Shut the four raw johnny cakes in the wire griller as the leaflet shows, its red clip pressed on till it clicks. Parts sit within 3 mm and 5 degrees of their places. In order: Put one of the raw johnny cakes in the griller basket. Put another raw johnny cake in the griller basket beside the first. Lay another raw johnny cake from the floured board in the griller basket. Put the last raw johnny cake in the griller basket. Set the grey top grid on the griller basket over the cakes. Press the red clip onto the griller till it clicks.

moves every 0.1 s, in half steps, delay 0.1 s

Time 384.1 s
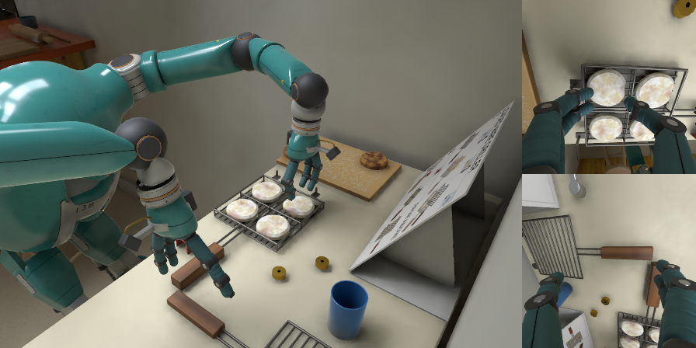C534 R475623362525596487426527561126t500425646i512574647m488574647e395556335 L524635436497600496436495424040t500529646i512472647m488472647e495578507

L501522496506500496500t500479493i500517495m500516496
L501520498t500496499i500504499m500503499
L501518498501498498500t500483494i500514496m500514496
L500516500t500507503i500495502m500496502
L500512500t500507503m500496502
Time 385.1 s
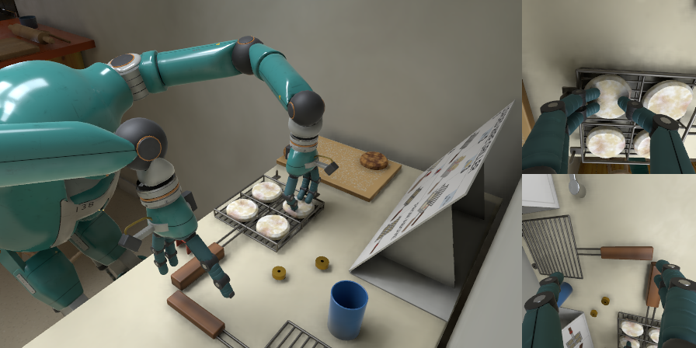C534 R475623362525596487426527561126t500425646i512574647m488574647e395555335 L524643436500600500436500423024t500521645i512479646m488479646e495579505

L487502500t500502501
L487500500
L492492499
L498484499
L504476501499500502500
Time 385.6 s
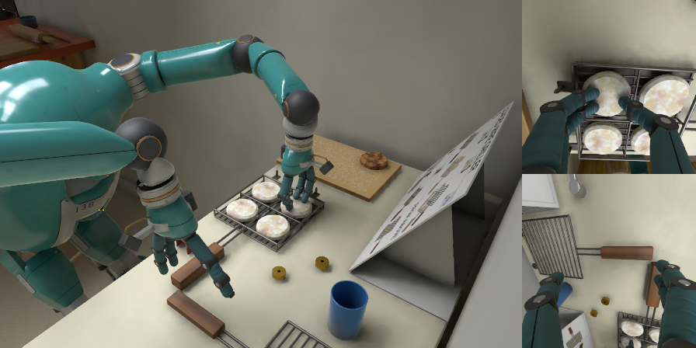C534 R475623362525596487426527561126t500425646i512574647m488574647e395555335 L522641436500600500436500423026t500522646i512479646m488479646e495578506

L505470504
L508464507497500503500t500500499
L508464507494500504500
L506478506
L501492503
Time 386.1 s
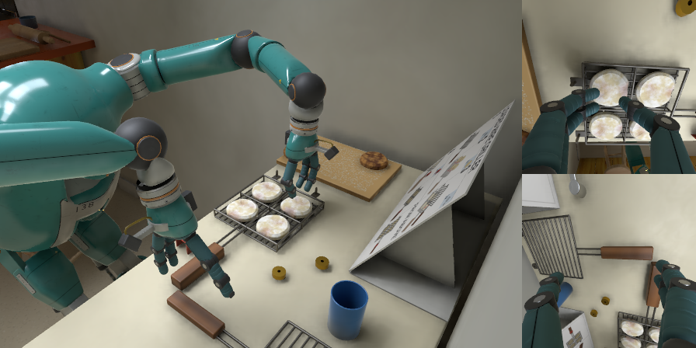C534 R475623362525596487426527561126t500425646i512574647m488574647e395555335 L523634437498600497436496423026t500523645i512479646m488479646e495576507

hold
hold
R500504500499500502500 L500476500
R500508500501500503500 L501454504500498500500
R497510501503500503500 L503458527496486499500
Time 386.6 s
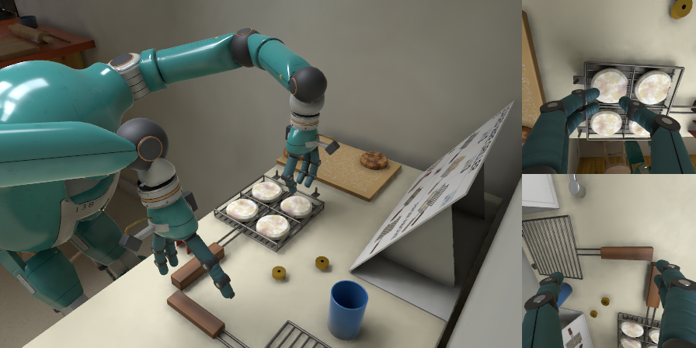C534 R475624362524596487426526561126t500425646i512574647m488574647e395555335 L523628437498600497436496423027t500523645i512479646m488479646e494574507

R497512501502500505500 L506476549492472499500
R499514502502500507500 L505492562489466500500
R499516502504500508500 L506502566489464500500
R497518501504500508500 L504506565490464498500
R497520501504498508500 L505504563490464498500
